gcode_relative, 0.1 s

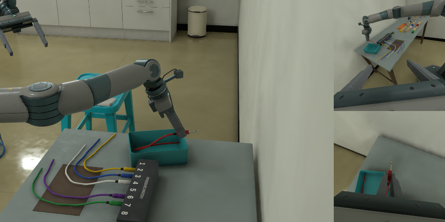R 827 -612 130, 39 -23 -89, -59 -80 -5, 12. L 637 60 305, -10 -83 -54, -98 17 -9, 128. Camera -52 -1478 830, 61 65 -45, 73 -68 1

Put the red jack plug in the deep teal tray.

T1 G91 G1 X0.4 Y6.2 Z-4.2 A-0.8 B0.3 C3.8 S0.3
